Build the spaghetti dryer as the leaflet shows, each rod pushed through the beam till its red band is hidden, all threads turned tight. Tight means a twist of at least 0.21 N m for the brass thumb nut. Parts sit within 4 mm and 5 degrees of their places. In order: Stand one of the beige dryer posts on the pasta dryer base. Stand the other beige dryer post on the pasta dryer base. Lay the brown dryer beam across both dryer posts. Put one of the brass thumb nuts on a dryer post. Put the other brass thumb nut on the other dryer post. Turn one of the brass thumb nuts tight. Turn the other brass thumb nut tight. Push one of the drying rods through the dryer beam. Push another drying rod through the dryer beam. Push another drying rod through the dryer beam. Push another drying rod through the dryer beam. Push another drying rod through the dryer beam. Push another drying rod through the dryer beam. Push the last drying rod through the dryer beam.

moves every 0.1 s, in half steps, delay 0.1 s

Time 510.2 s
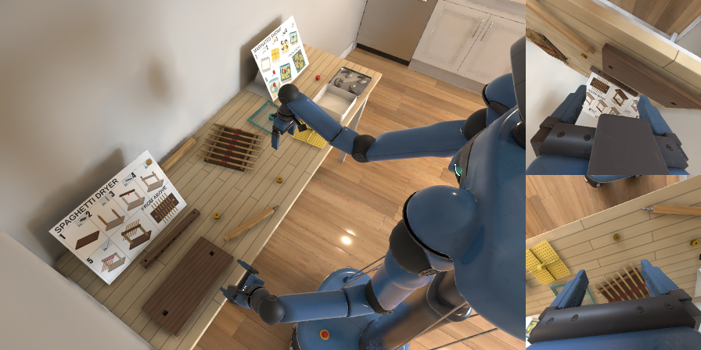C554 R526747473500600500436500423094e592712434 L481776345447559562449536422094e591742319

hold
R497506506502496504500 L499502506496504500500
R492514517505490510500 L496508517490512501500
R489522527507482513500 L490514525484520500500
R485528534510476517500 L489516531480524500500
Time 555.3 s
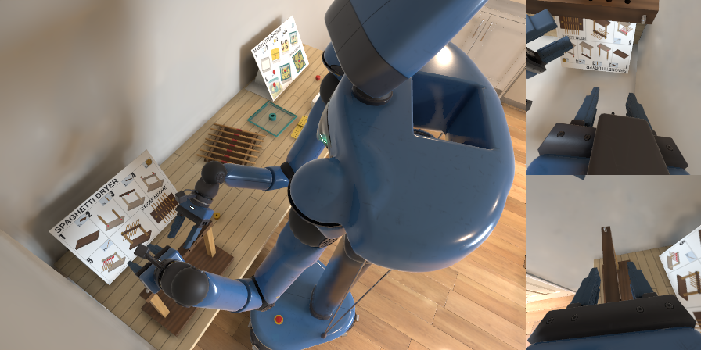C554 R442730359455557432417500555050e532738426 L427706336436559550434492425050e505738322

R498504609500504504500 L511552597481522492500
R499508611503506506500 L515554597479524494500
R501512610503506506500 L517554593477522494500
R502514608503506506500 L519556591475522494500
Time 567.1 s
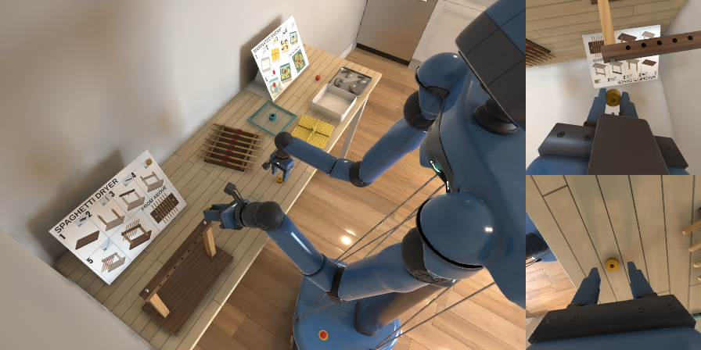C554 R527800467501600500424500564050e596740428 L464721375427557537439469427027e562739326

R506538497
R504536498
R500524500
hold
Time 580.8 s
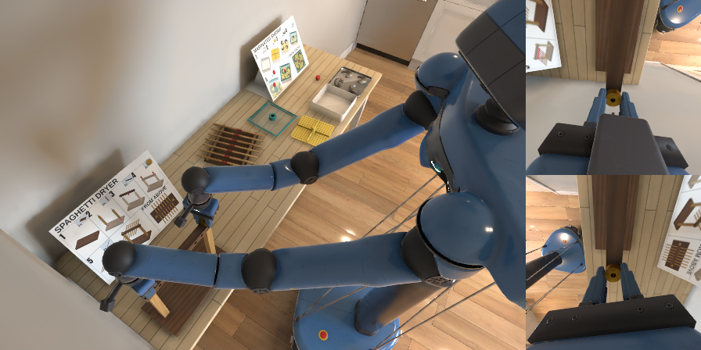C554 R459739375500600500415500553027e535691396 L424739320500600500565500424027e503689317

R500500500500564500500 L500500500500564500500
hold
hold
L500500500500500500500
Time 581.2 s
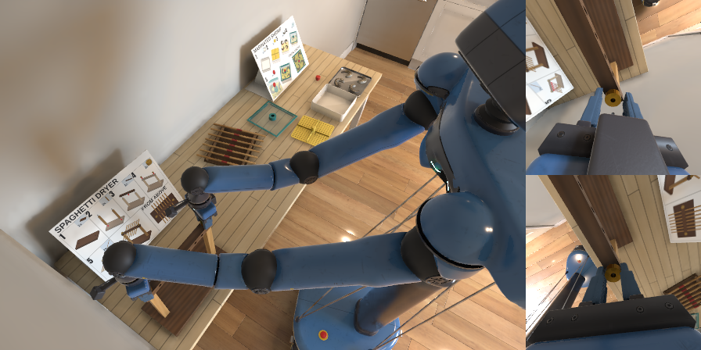C554 R459739375500600500433500575039e535691396 L424739320500600500541500409039e503689317

hold
R502498500500492500500 L502498500500492500500
R502498500500454500500 L502498500500454500500
R500500500500412500500 L500500500500412500500
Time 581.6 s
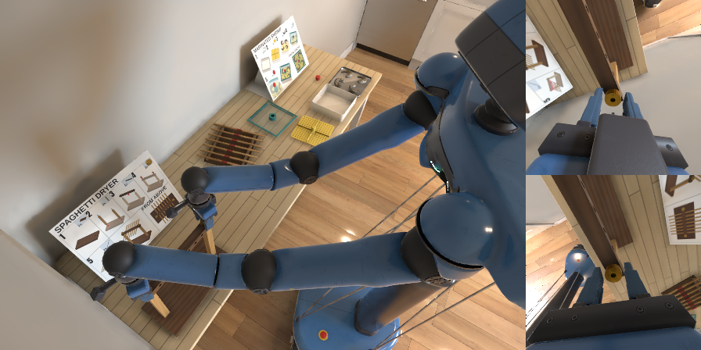C554 R459739375500600500417500556039e535691396 L424739320500600500562500421039e503689317

R500500500500394500500 L500500500500394500500
R500498500500392500500 L500498500500392500500
R500498500500392500500 L502498500500390500500
R502500500500390500500 L502498500500390500500
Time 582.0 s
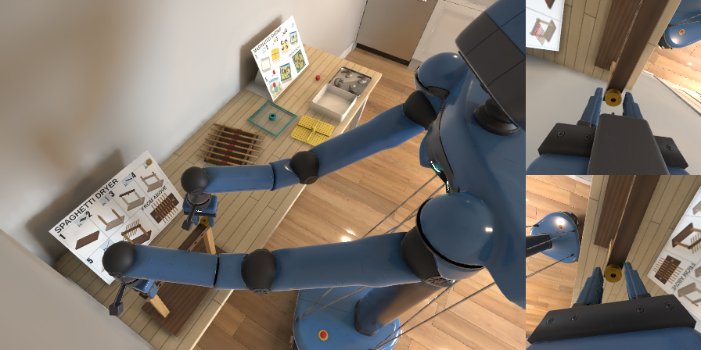C554 R459739375500600500403500477039e535691396 L424739320500600500600500493039e503689317

R502500500500390500500 L502500500500392500500
R502500500500390500500 L500500500500390500500
R500498500500392500500 L500500500500390500500
R500498500500392500500 L500498500500392500500
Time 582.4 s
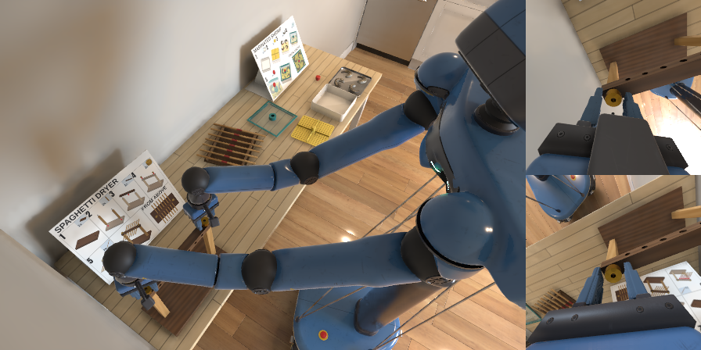C554 R459739375500600500444500417039e535692396 L424739320500600500579500562039e503689317

R500500500500390500500 L502498502500392500500
R502500500500390498500 L502498502500390500500
R502500500502392498500 L500500500502390500500
R500498500500392500500 L500500500502390500500
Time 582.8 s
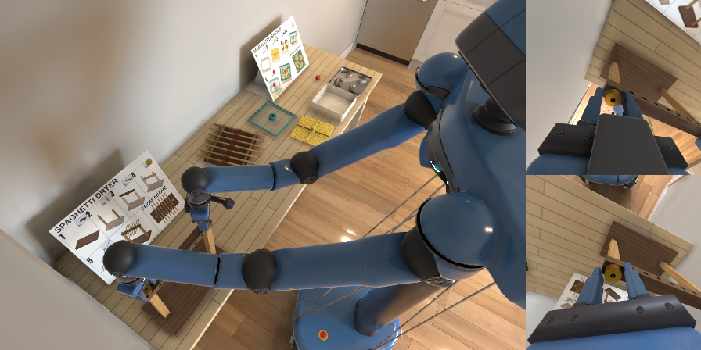C554 R459739375500600500523500403039e535691396 L424739321500600500507500600039e503689317

R500498500500390500500 L500500500500392500500
R500498500500390500500 L502498500500392500500
R502500500500390500500 L502498500500390500500
R502500500500392500500 L500500500500390500500
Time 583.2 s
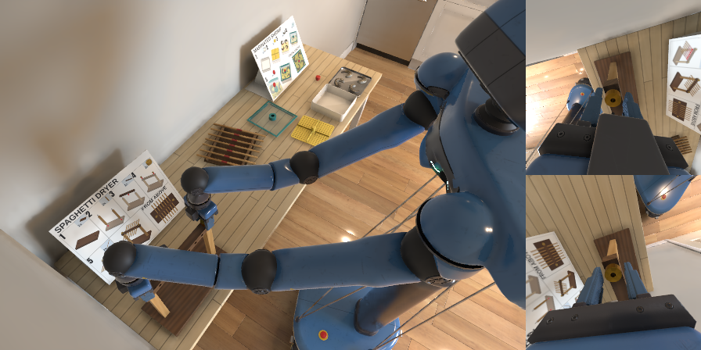C554 R459739375500600500592500462039e535691396 L424739320500600500423500564039e503689317

R500500500500392500500 L500500500500392500500
R500498500500390500500 L500498500500392500500
R500498500500390500500 L502498500500390500500
R500500500500392500500 L502500500500390500500
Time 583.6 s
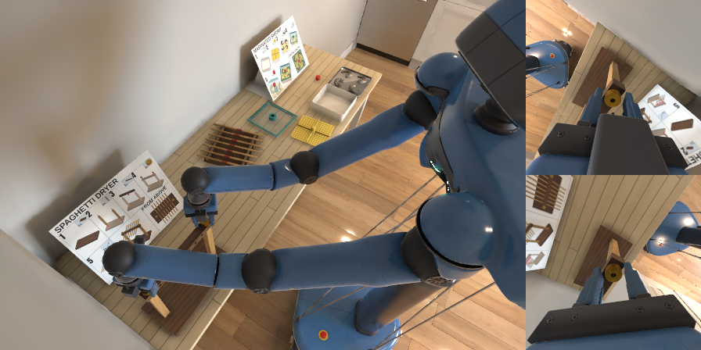C554 R459739375500600500594500533039e535691396 L424739320500600500400500497039e503689317

R502500500500390500500 L500500500500390500500
R502498500500390500500 L500498500500392500500
R500498500500392500500 L500498500500392500500
R500500500500398500500 L500500500500398500500
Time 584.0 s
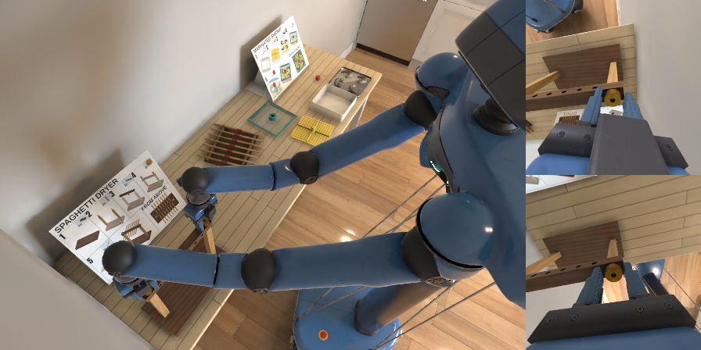C554 R459739375500600500529500596039e535691396 L424739320501600500443500418039e503688317

R500500500500438500500 L500498500500436500500
R502500500500480500500 L502498500
hold
R502498500500500500461 L502500500500500500461
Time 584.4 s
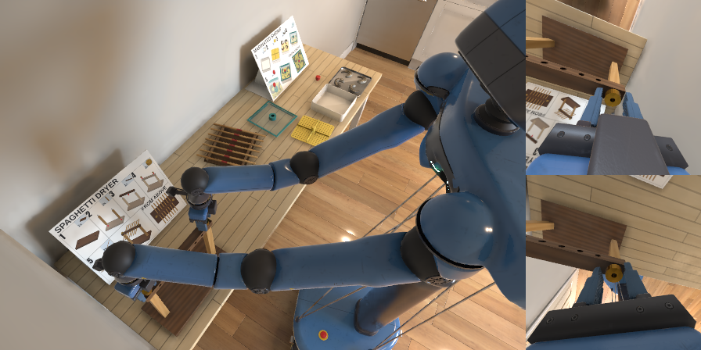C554 R459739375500600500511500599039e535691396 L424739320500600500459500409039e503689317

R500498500
hold
hold
hold
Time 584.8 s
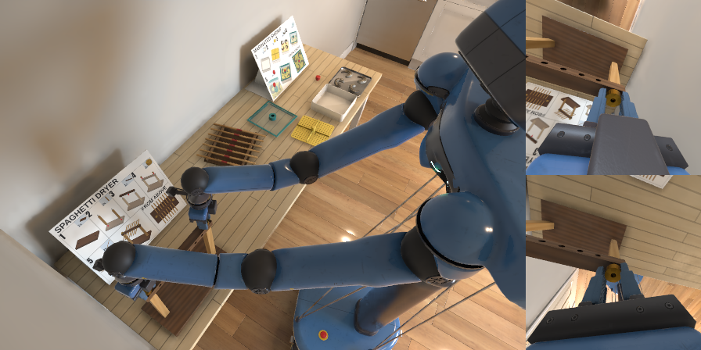C554 R459739375500600500511500599027e535691396 L424739320500600500459500409027e503689317

hold
L500500500
hold
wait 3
R502498500
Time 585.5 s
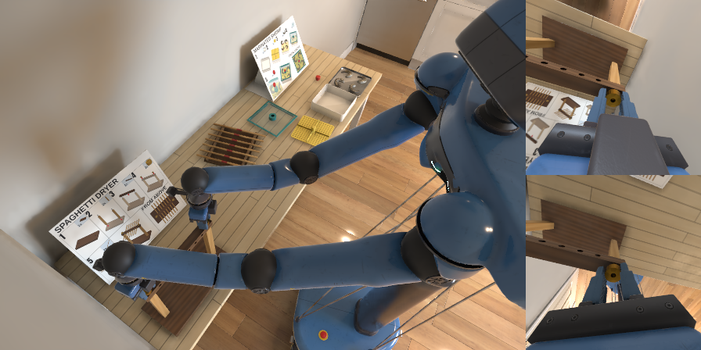C554 R459739375500600500511500599027e535691396 L424739320501600500459500409027e503688317

hold
hold
R502498500500546500500 L500500500500546502500
R502498500500592500500 L500500500500594502500
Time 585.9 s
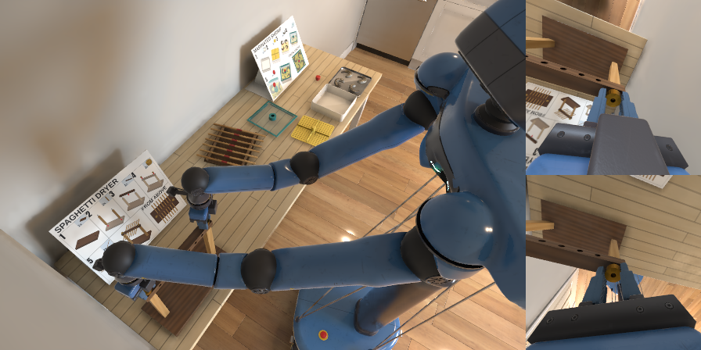C554 R459739375500600500525500597027e535691396 L424739320500600500447500415027e503689317

R500498500500608500500 L500500500500608500500
R500498500500610500500 L500500500500608500500
R500498500500610500500 L502500500500610500500
R502498500500608500500 L502500500500610500500
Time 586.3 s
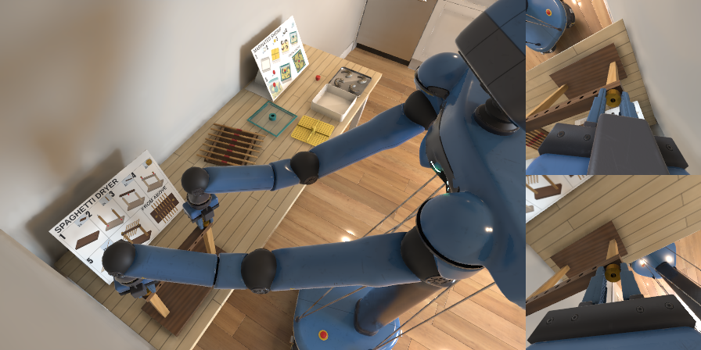C554 R459739375500600500589500546027e535691396 L424739320500600500402500482027e503689317

R502498500500608500500 L500500500500610500500
R502498500500610500500 L500500500500608500500
R500498500500610500500 L502500500500610500500
R500498500500610500500 L502500500500610500500
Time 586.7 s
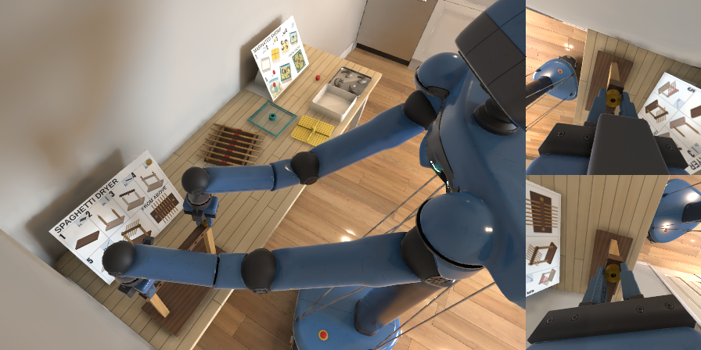C554 R459739375500600500594500465027e535691396 L424739320500600500421500562027e503689317

R502498500500608500500 L500500500500608500500
R502498500500608500500 L500500500500608500500
R502498500500610500500 L502500500500610500500
R500498500500610500500 L502500500500610500500
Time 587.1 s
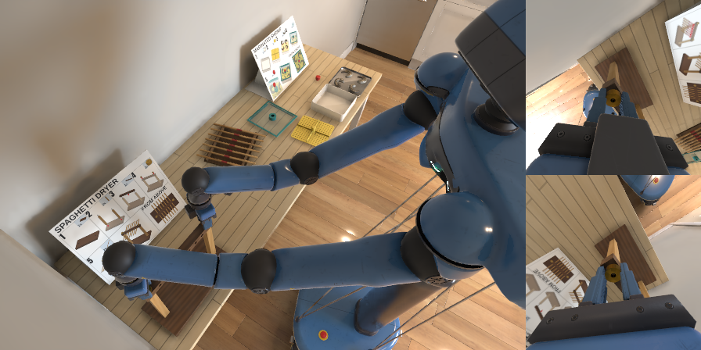C554 R459739375500600500527500404027e535692396 L424739321500600500504500600027e503689317

R500498500500608500500 L502500500500608500500
R502498500500608500500 L500500500500608500500
R502498500500610500500 L500500500500610500500
R502498500500610500500 L502500500500610500500
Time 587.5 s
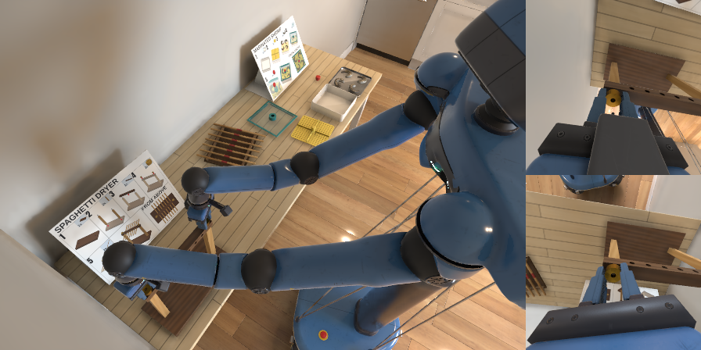C554 R459739375500600500447500415027e535691396 L424739321500600500576500564027e503689317

R502498500500610500500 L502500500500610500500
R502498500500610500500 L502500500500610500500
R500498500500608500500 L500500500500610500500
R500498500500608500500 L500500500500608500500
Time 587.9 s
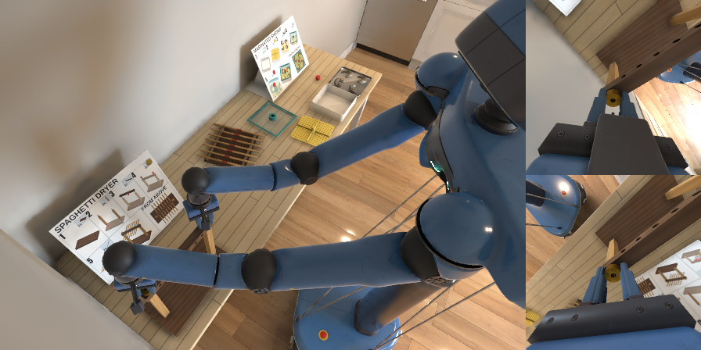C554 R459739375500600500402500483027e535691396 L424739321500600500599500486027e503689317

R502498500500610500500 L502500500500608500500
R502498500500610500500 L502500500500610500500
R502498500500610500500 L500500500500610500500
R502498500500602500512 L500500500500602500512
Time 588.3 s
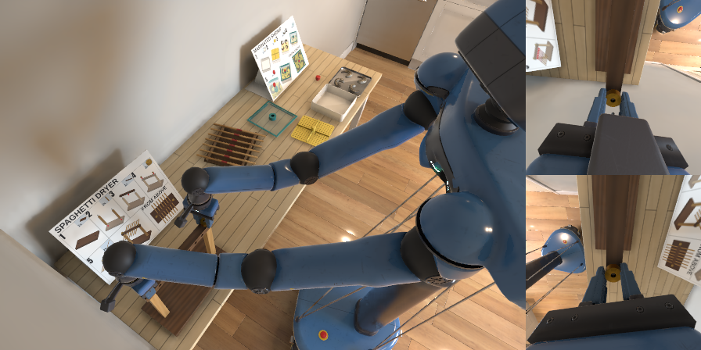C554 R459739375500600500421500561027e535692396 L424739321500600500557500418027e503689317

R500498500500562500500 L502500500500562500500
R500498500500522500500 L502500498500522500500
hold
L500500500
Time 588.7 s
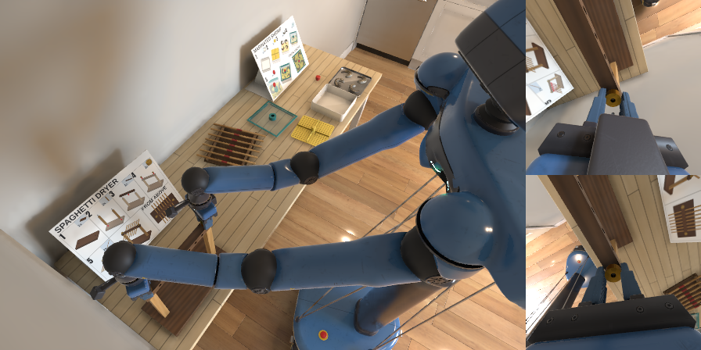C554 R459739375500600500434500575039e535691396 L424739320500600500540500408039e503689317

R502500500
R502500500500492500500 L500498500500492500500
R502500500500452500500 L500498500500452500500
R500500500500412500500 L500498500500412500500
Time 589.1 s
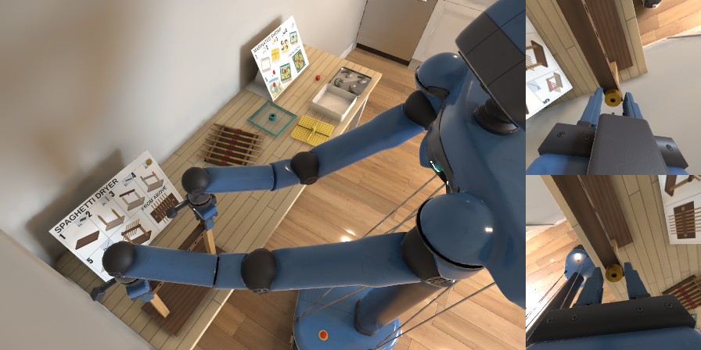C554 R459739375500600500423500564039e535692396 L424739320501600500554500416039e503688317

R500500500500394500500 L502498500500394500500
R500498500500390500500 L502498500500390500500
R502500500500390500500 L500500500500392500500
R502500500500392500500 L500500500500392500500
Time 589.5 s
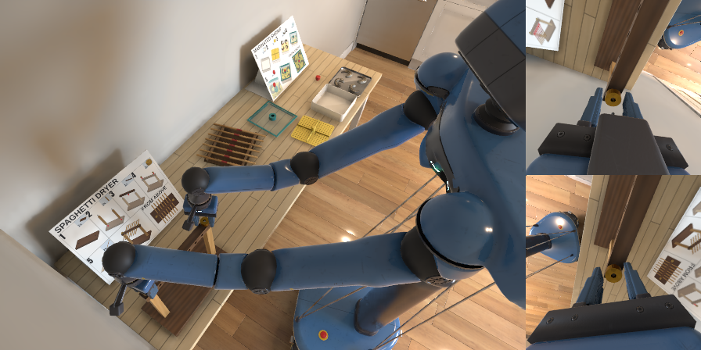C554 R459739375500600500401500486039e536692396 L424739320500600500598500482039e503689317

R500500500500392500500 L502498500500390500500
R500498500500390500500 L502498500500390500500
R502498500500390500500 L500500500500392500500
R502500500502392500500 L500500500500392500500
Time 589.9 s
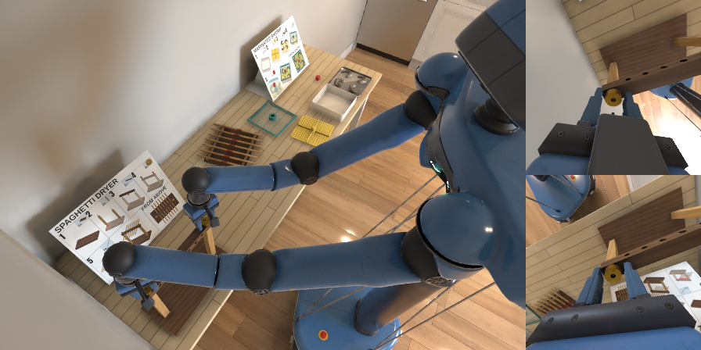C554 R459739375500600500444500417039e536692396 L424739320500600500579500561039e503689317

R500500500502392500500 L502500502500390498500
R500498500500390498500 L502500502500390498500
R500498502500390498500 L500498500500392500500
R500500502500392500500 L500498500500392500500
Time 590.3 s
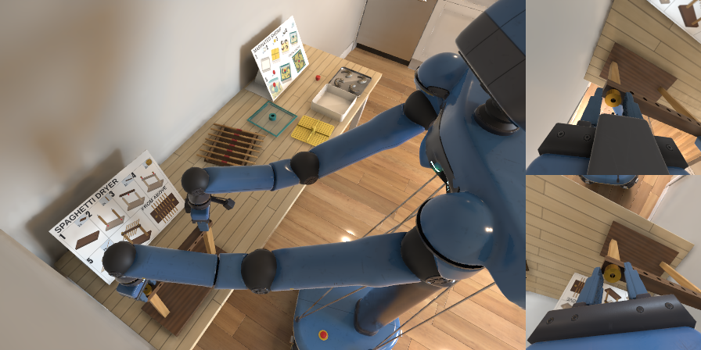C554 R459739375500600500524500403039e535691396 L424739321500600500507500600039e503689317

R502500500500392500500 L502500500500390500500
R502498500500390500500 L502498500500390500500
R502498500500390500500 L500498500500390500500
R500500500500390500500 L500500500500390500500
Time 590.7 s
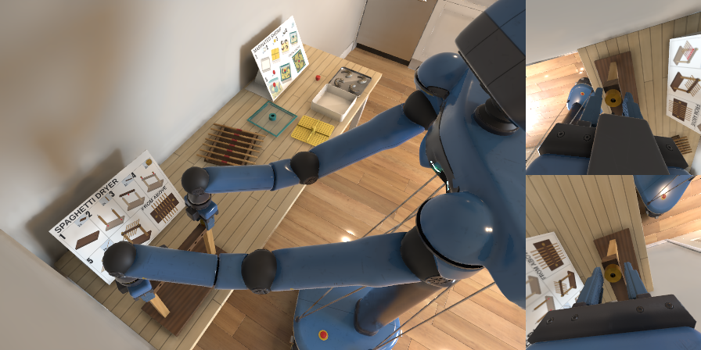C554 R459739375500600500592500462039e535692396 L424739320500600500423500564039e503689317

R500500500500390500500 L500500500500392500500
R500498500500392500500 L500498500500392500500
R502498500500392500500 L500498500500390500500
R502500500500390500500 L502500500500390500500
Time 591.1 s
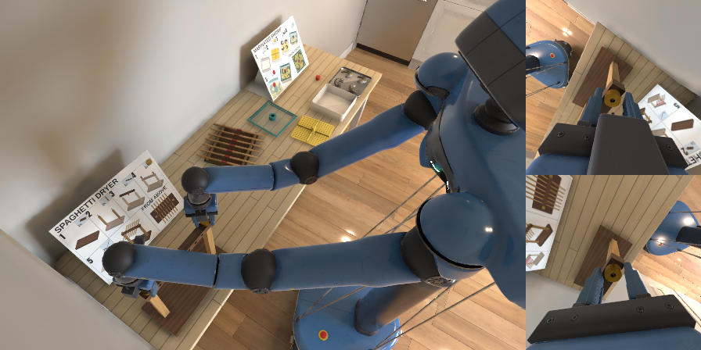C554 R459739375500600500594500533039e535691396 L424739320500600500400500497039e503689317

R500500500500390500500 L502500500500392500500
R500498500500392500500 L502498500500392500500
R500498500500392500500 L500498500500390500500
R502500500500398500500 L500500500500398500500
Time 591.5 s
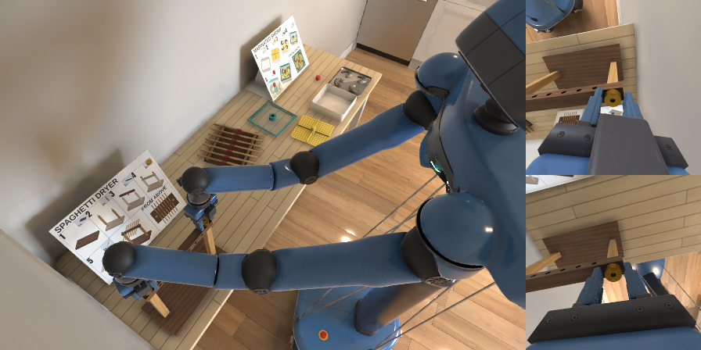C554 R459739375500600500539500592039e535691396 L424739320500600500435500424039e503689317

R500500500500436500500 L500500500500438500500
L502500500500478500500
hold
R502498500500500502461 L500498500500500500461
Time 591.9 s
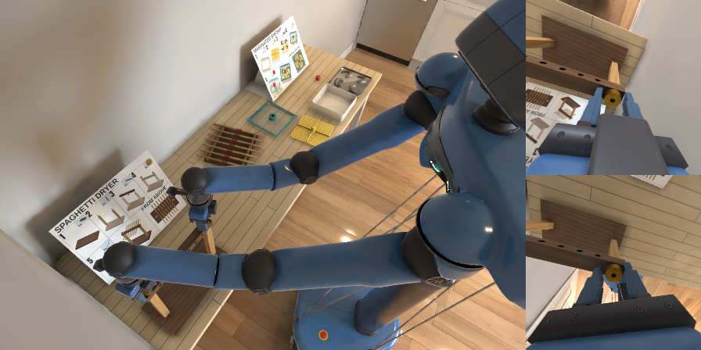C554 R459739375500600500511500599039e535691396 L424739320500600500460500409039e503689317

hold
R502500500500500500500
hold
hold
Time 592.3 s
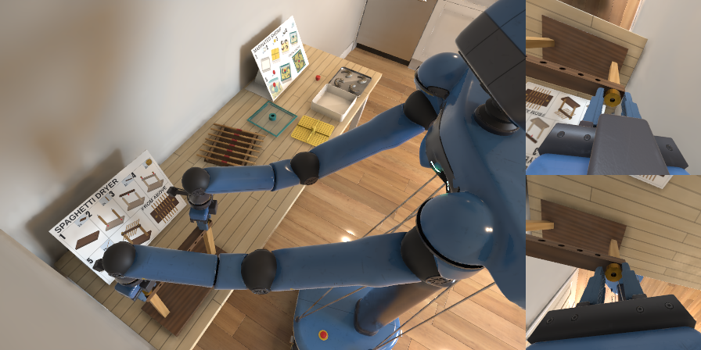C554 R459739375500600500511500599027e536692396 L424739320500600500459500409027e503689317

hold
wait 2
R500500500500546500500 L502500500500546500500
R500500500500594500500 L502500500500594500500
R500500500500608500500 L500500500500608500500
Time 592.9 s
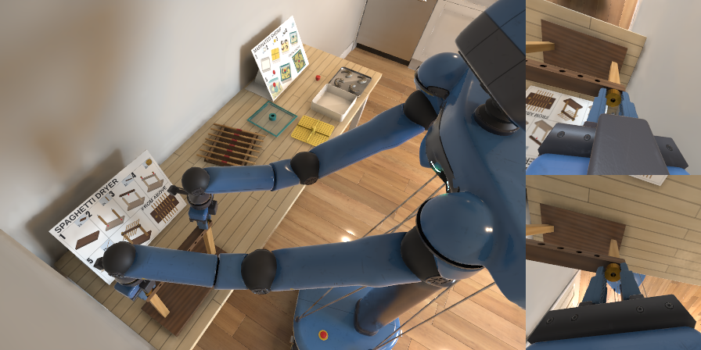C554 R459739375500600500535500594027e535691396 L424739320500600500438500421026e503689317

R500500500500608500500 L500500500500608500500
R500500500500610500500 L500500500500610500500
R500500500500610500500 L500500500500610500500
R502500500500608500500 L500500500500610500500
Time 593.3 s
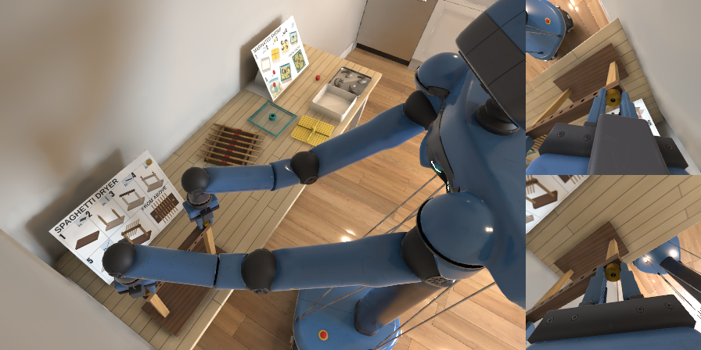C554 R459739375500600500596500527027e535691396 L424739320500600500400500503026e503688317

R502500500500608500500 L500500500500610500500
R500500500500610500500 L502500500500608502500
R500500500500610500500 L502500500500608502500
R502500500500610500500 L500500500500610500500
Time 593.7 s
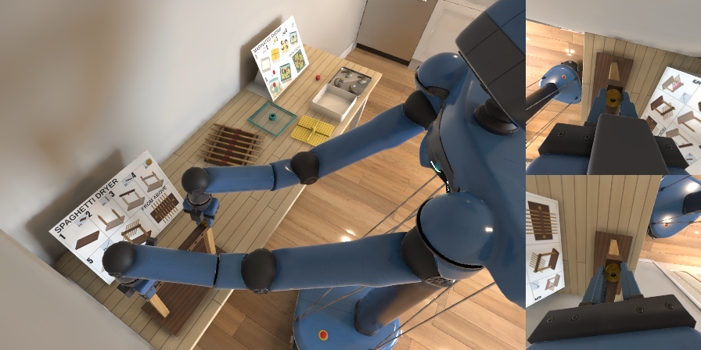C554 R459740375500600500585500447027e535691396 L424739320500600500435500576026e503689317

R502500500500610500500 L500500500500610500500
R500500500500608500500 L500500500500610500500
R500500500500608500500 L500500500500608500500
R502500500500610500500 L500500500500610500500
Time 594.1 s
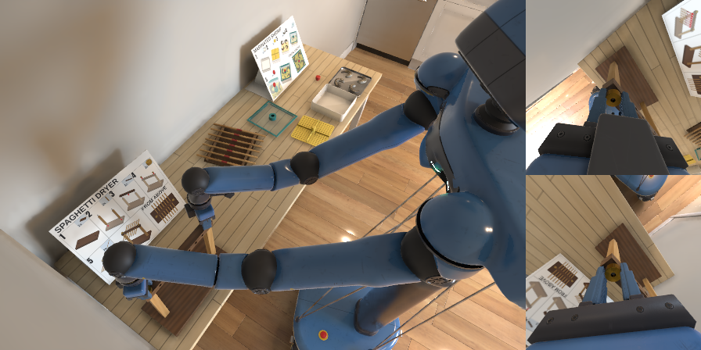C554 R459740375500600500527500404027e535691396 L424739320500600500503500600026e503689317

R502500500500610500500 L500500500500610500500
R500500500500610500500 L500500500500608500500
R500500500500608500500 L500500500500608500500
R502500500500608500500 L502500500500610500500
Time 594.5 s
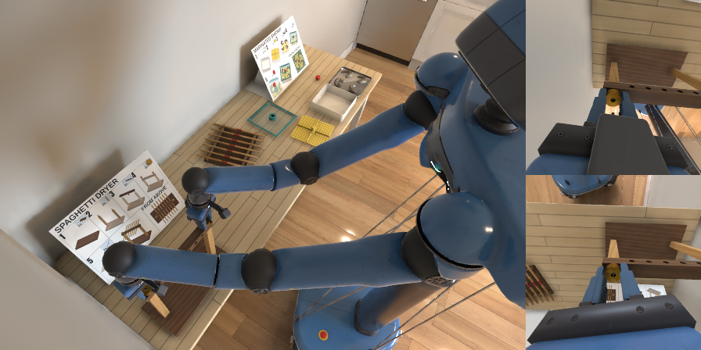C554 R459740375500600500447500415027e535691396 L424739320500600500576500565026e503689317

R502500500500610500500 L502500500500610500500
R500500500500610500500 L500500500500610500500
R500500500500610500500 L500500500500610500500
R502500500500610500500 L502500500500608500500
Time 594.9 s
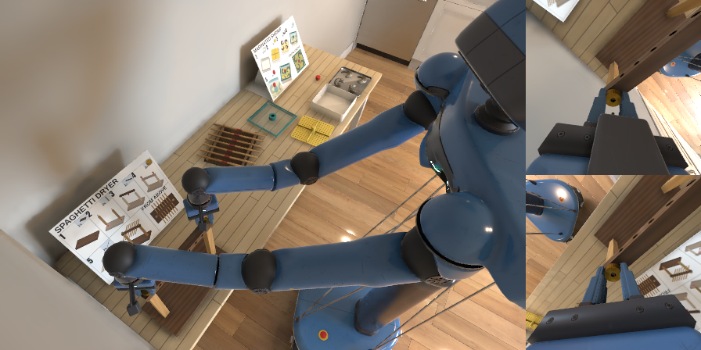C554 R459740375500600500400500493027e535691396 L424740320500600500597500476026e503689317

R502500500500608500500 L502500500500608500500
R500500500500608500500 L500500500500610500500
R500500500500602500512 L500500500500602500512
R502500500500564500500 L500500500500562500500
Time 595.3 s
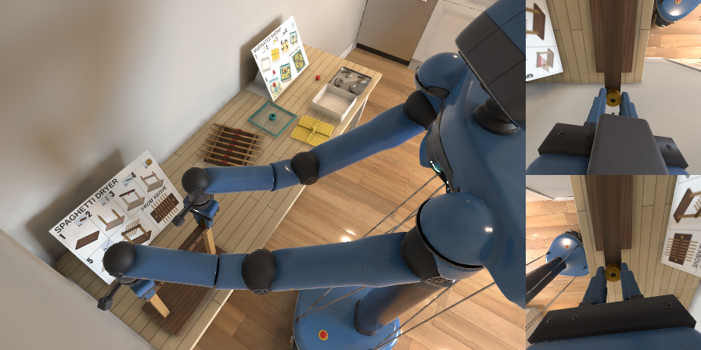C554 R459740375500600500421500561027e535691396 L424740320500600500557500418026e503689317

L500500500500522500500
hold
R500498500500492500500 L502498500500492500500
R500498500500454500500 L502498500500452500500
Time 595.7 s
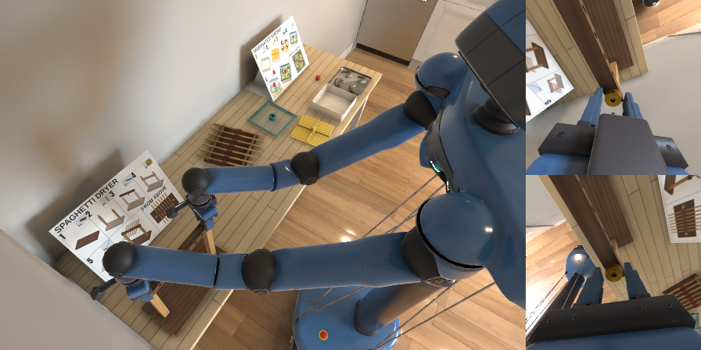C554 R459740375500600500433500574039e536692396 L424740320500600500541500409038e503689317

R500498500500412500500 L502500500500412500500
R500500500500394500500 L500500500500394500500
R500500500500392500500 L500500500500390500500
R502500500500390500500 L500498500500390500500
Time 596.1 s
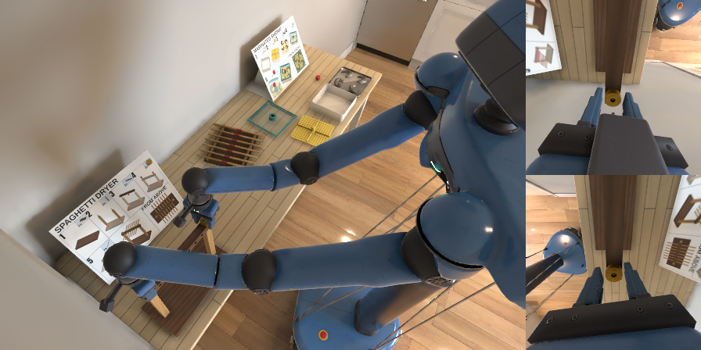C554 R459740375500600500402500518039e535692396 L424740320500600500588500453038e503689317

R502498500500390498500 L502498500500392500500
R502500500500390498500 L502500500500392500500
R500498500500392500500 L502500500500392500500
R500498500500392500500 L500498500500390500500
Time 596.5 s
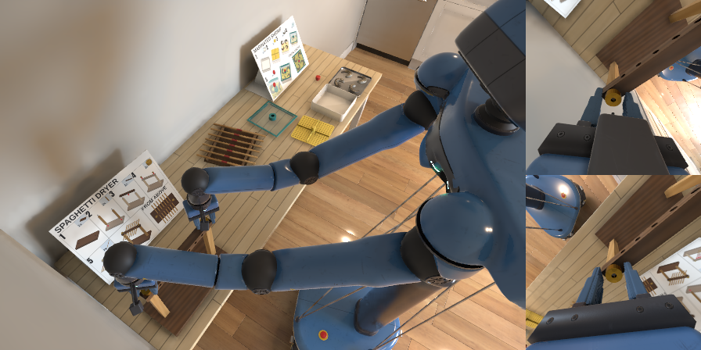C554 R459740375500600500421500439039e535692396 L424740320500600500594500534038e503690317

R500500500500390500500 L500498502500390500500
R500500500500390500500 L500500502500390500500
R502500502500392500500 L502500500502392500500
R502498502500392500500 L500498500502392500500
